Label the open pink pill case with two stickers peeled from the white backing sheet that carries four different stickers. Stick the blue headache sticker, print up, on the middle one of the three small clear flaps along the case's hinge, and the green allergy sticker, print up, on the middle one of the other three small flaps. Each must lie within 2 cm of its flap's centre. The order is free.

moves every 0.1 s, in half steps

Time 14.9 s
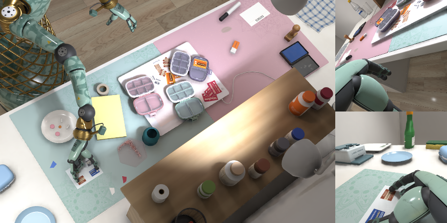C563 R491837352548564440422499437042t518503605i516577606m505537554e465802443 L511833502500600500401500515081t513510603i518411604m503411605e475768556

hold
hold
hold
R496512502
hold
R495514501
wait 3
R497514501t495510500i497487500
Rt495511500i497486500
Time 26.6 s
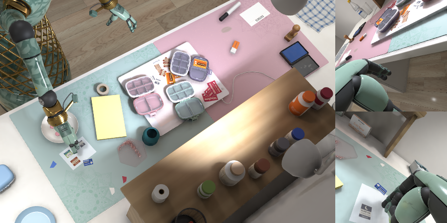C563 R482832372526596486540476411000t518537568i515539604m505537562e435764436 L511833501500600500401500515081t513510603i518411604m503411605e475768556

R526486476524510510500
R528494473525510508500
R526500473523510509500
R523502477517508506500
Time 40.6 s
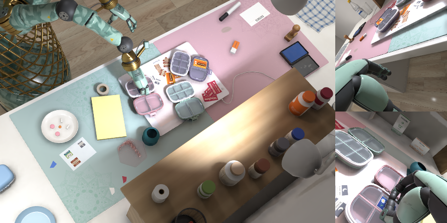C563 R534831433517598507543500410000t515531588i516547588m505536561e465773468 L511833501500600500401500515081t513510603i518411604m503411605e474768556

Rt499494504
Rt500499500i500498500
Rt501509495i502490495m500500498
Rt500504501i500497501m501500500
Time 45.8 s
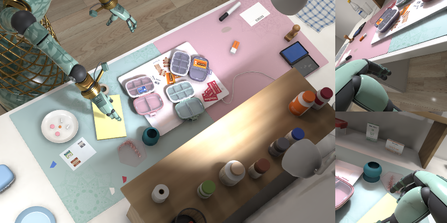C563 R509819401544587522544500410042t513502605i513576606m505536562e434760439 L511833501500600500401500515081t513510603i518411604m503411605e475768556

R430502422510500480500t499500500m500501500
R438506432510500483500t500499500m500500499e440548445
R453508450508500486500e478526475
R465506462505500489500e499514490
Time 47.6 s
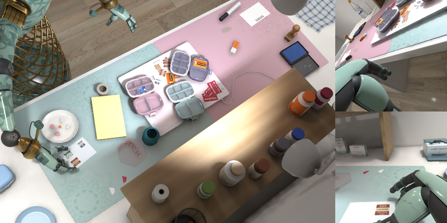C563 R476831361568564535545500411042t513502605i513576606m505536561e420791417 L511833501500600500401500515081t513510603i518411604m503411605e475768556

R498498508
hold
hold
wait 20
R498510508
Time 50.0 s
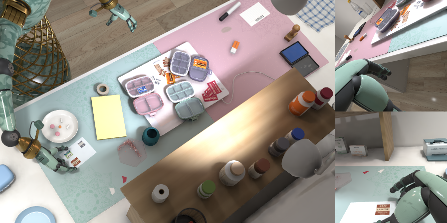C563 R476831361568564535545500411042t513502605i513576606m505536561e420791417 L511833501500600500401500515081t513510603i518411604m503411605e475768556

R498522511
R498520508
R496514507
R496508507
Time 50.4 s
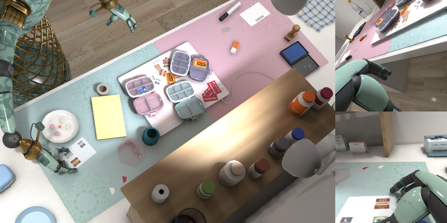C563 R477835362568564535545500411042t513502605i513576606m505536561e419793417 L511833501500600500401500515081t513510603i518411604m503411605e475768556

R498504508
hold
Rt499500500
R497500505
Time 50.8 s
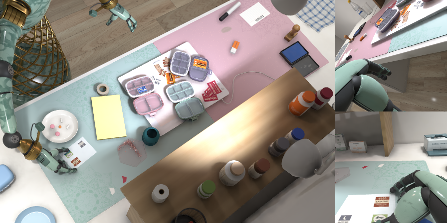C563 R477836362569564535545500411042t514502605i513577606m505536561e419793417 L511833501500600500401500515081t513510603i518411604m503411605e475768556

hold
hold
hold
hold
R497506505
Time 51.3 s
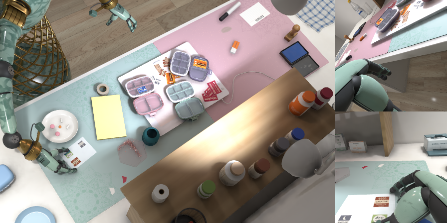C563 R477836362569564535545500411042t514502605i513576606m505536561e420794417 L511833501500600500401500515081t513510603i518411604m503411605e475768556

R498508508
R498508508499500502500
R500508504
R498510503
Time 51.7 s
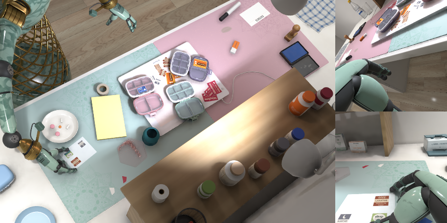C563 R476836362569564534545499411043t516502605i514577606m505536561e420794417 L510833501500600500401500515081t513510603i518411604m503411605e475768556

hold
R500510504
hold
hold
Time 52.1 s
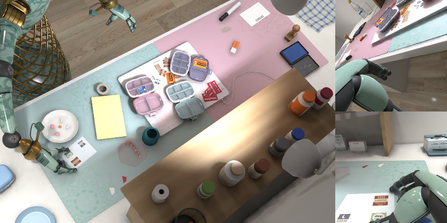C563 R476837362569564534545499411043t517502605i515578606m505536561e420795416 L510833501500600500401500515081t513510603i518411604m503411605e475769556

Rt496505500i498495500m500500499
R500512504t496509500i498490500m500500497
hold
R500512504t496507500i498490500m500500497
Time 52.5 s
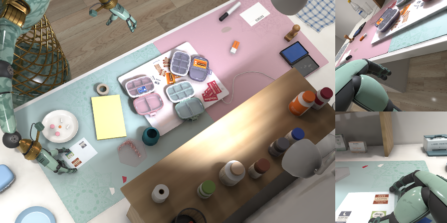C563 R476837362569564534545499411037t517507605i515577606m505537559e420795416 L510833501500600500401500515081t513510603i518411604m503411605e475769556

Rt496506500i499489500m500500497
hold
Ri498489500m500500497
hold
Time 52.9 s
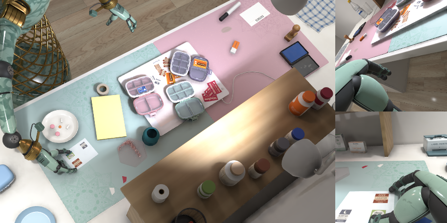C563 R476837362569564534545498411032t518511605i516575606m505537555e420795416 L510833501500600500401500515081t513510603i518411604m503411605e475769556

hold
Rt495506499i498486499m500501499
R499512506t495507499i498485499m500501499
R499514506m500501499
hold
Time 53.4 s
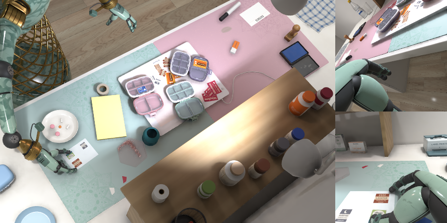C563 R476837362569564534545498411033t518511605i515575605m505538553e420795416 L510833501500600500401500515081t513510603i518411604m503411605e475769556

Rt495505500i498487500
Rt495504500i498488500
Rt495503500i498489500
hold
Ri498488500
Rt495506500i498485500
Rt495507499
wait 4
Rt495509499i498483499
Ri498482499
hold
Rt496509499
R499516506
hold
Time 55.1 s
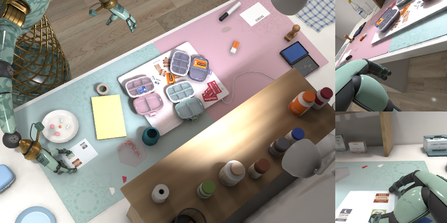C563 R476837362569564533545498411033t518511605i516575606m505538553e419795416 L510833501500600500401500515081t513510603i518411604m503411605e475769556

hold
Rt496511499i499480499
R500514504
hold
Ri498480498
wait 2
Rt496515498i499478498
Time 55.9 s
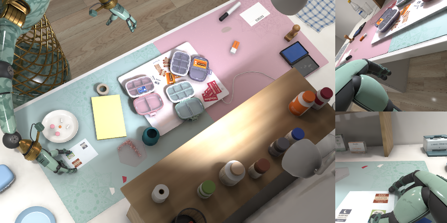C563 R476837362569564534545498411033t519511605i516575606m505538553e420796416 L510833501500600500401500515081t513510603i518411604m503411605e475769556

R499516506
hold
hold
R500514507
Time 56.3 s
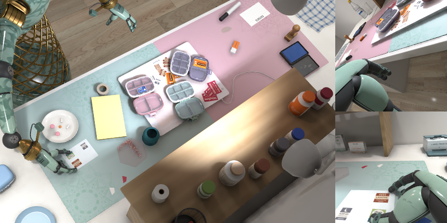C563 R476837362569564534545498411032t519512605i516575606m505538553e420796416 L510833501500600500401500515081t513510603i518411604m503411605e475769556

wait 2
Rt495516497i498476497
Rt495517497i498475497
R499516506t496517497
hold
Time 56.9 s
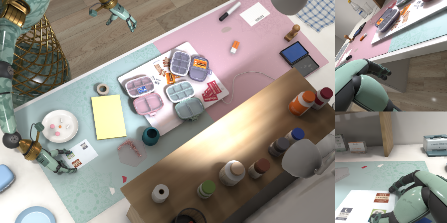C563 R476837362569564534545498411032t519512605i516575606m505538553e420796416 L510833501500600500401500515081t513510603i518411604m503411605e475769556

hold
hold
R499518506t496519497i499472496
Rt496520497
hold
Rt496520496
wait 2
Rt496522496i499469495
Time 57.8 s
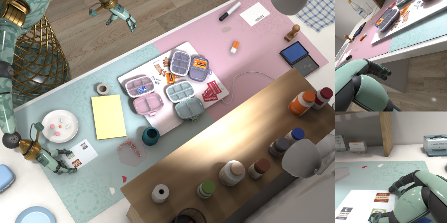C563 R476837362569564534545498411031t519512605i516575606m505538553e420796416 L510833502500600500401500515081t513510603i518411604m503411605e475769556

Rt496522495
Rt497505499i498481496
Rt497491502i498495499m500501498
Rt497489503i497498500
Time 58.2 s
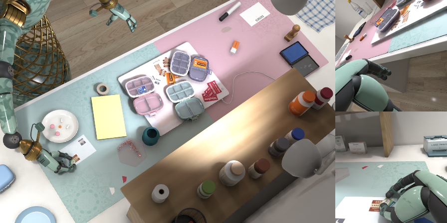C563 R477837362570564533545497411006t516531601i516559605m505538553e420796416 L511833501500600500401500515081t513510603i518411604m503411605e475769556

R496518507t496483503i496505501m500498507
Rt495479502i498509501m500498508
R499502497500500500500t494480501i498509500
Rt492484500i497509500m500500505
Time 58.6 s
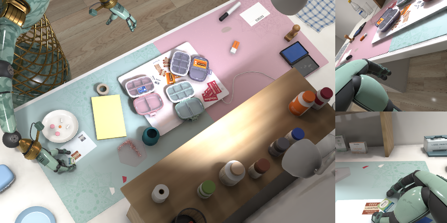C563 R476837362569564534545498411022t517515604i516563606m505536558e420796416 L510833502500600500401500515081t513510603i518411604m503411605e475769556

Rt492490499i496505499
R497504505t491494499i497501500
Rt491497499
Rt495503500i499498500
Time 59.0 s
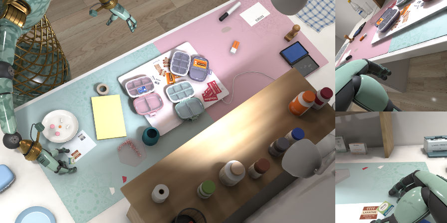C563 R477836361570563534545498411036t515504604i513569606m505536562e420796416 L511833501500600500401500515081t513510603i518411604m503411605e475769556

R496510502t497505501
R496512502t498506501i500497500
R498514503t497506500
Rt496504500
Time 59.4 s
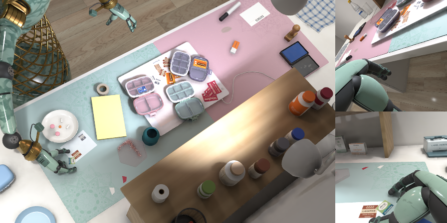C563 R477836361570563534545497411033t517508605i514569606m505536562e420796416 L510833501500600500401500515081t513510603i518411604m503411605e475769556

R498514503t496503500
Rt495504500
R499516502
R499516502t495503500i498497500
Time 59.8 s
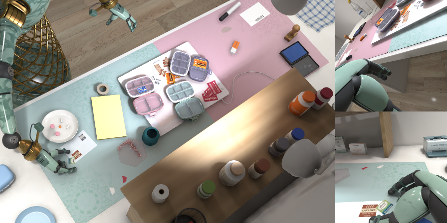C563 R476837361570563533545497411032t518508605i515569606m505536562e420797416 L510833502500600500401500515081t513510603i518411604m503411605e475769556

Rt496515498i499486498m500500498
Rt497526495i501474494m500500497
R501518503t497530492i501468491
Rt497518495i500477494m500500497
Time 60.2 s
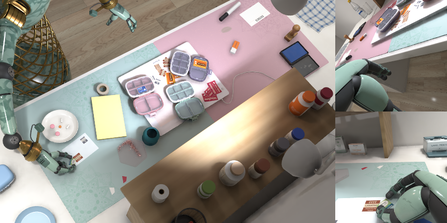C563 R477837361571563533545496411003t517530601i516554603m505536560e420797416 L511833501500600500401500515081t513510603i518411604m503411605e475769556

Rt497505499i499489498
Rt497500500i499494499m500500497
Rt497496501i499497500
Rt497493502i498500501m500500497
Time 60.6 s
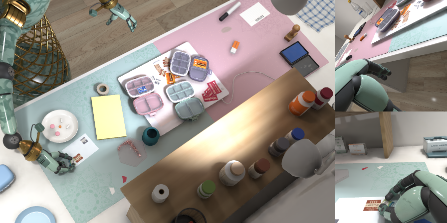C563 R477837361571563533545496411002t516530602i515554604m505536556e420797416 L510833502500600500401500515081t513510603i518411604m503411605e475769556

Rt497492502i498502501
Rt497487502i498508501m500501499
R498516503
R498512503t496493501i499506501m500500503
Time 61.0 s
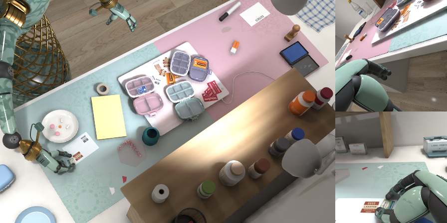C563 R477837362571563533545496411011t517523603i515556604m505537555e420797416 L510833502500600500401500515081t513510603i518411604m503411605e475769556

R497508501t495495501m500500505
R497506501m500500505
R499504502i498506501m500500505
R498496503t494496501i498507501
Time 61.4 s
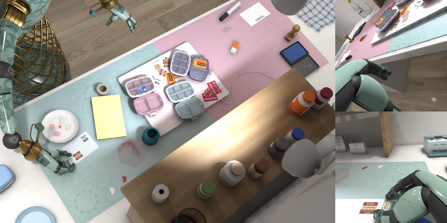C563 R477837361570563534545497411015t517519604i515557604m505537560e419796416 L511833501500600500401500515081t513510603i518411604m503411605e475769556

R498486503t493496501i497507502
R500468504t493497501i497505501
R499458506t495499500i499500500
R496472507t501501499i501498499
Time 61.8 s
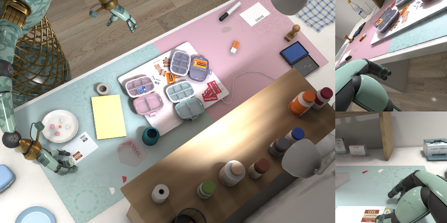C563 R477831361569564534545498411023t510515605i512564606m505537562e419792417 L511833501500600500401500515081t513510603i518411604m503411605e475768556

hold
R498498508t503501500i500499500
hold
hold
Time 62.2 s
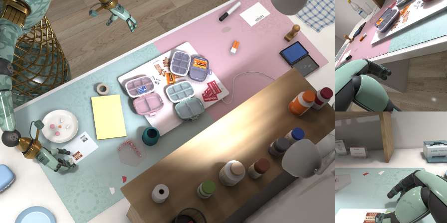C563 R477830361569564534545498411020t512517605i513562606m505537562e419791417 L511833501500600500401500515081t513510603i518411604m503411605e475768556

Ri500499500
hold
Rt500499500i500502500
Rt500492501i500510501
Rt500482501i500519500
Rt500477499i500522498
